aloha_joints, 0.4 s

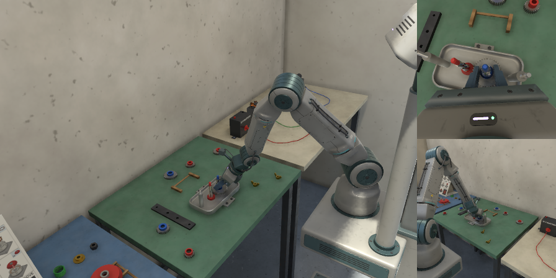R joints -34 37 -24 126 150 24 36, 581 131 47, 61 17 -78, 27 -96 0, 31. Torso joints 559. Base. Camera -165 1069 970, 55 -67 -50, -79 -60 -7
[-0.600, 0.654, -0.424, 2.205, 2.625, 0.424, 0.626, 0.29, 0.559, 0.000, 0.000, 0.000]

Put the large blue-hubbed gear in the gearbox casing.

[-0.599, 0.654, -0.423, 2.204, 2.624, 0.422, 0.628, 0.42, 0.559, 0.000, 0.000, 0.000]
